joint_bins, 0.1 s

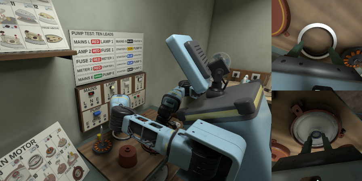R joints 120 20 -103 119 -107 70 -121, 403 4 48, 18 19 -97, -71 71 1, 33. L joints 121 10 -103 60 -80 80 -116, 619 69 67, -1 -1 -100, -26 97 0, 85. Torso joints 397. Base. Camera -31 664 651, 63 -70 -33, -74 -67 1

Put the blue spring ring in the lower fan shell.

128 128 128 128 128 128 128 111 128 128 128 128 128 128 128 197 128 128 128 128
